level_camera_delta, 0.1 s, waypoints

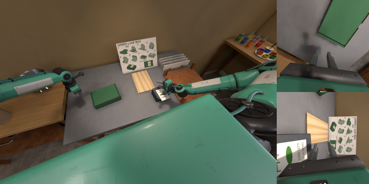R 172 616 479, -54 50 67, -31 -86 40, 34. L -444 606 378, 1 100 0, 68 -1 -73, 28. Base. Head -22 57. Camera 758, 0 84 54, 100 0 0

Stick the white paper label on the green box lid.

R500501501499500499500 L500501501499500500500 B467584380 E501500
